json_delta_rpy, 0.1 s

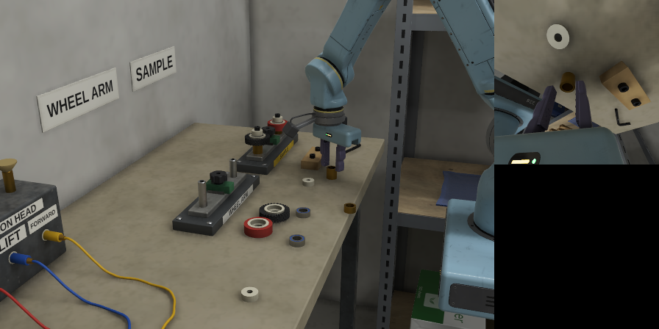R 439 -47 886, 0 0 -100, 84 -54 0, 32. Camera 190 1119 1337, 33 -87 -36, -94 -34 -3

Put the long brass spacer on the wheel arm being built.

{"arm": {"position": {"x": -0.1, "y": 0.3, "z": -4.9}}}
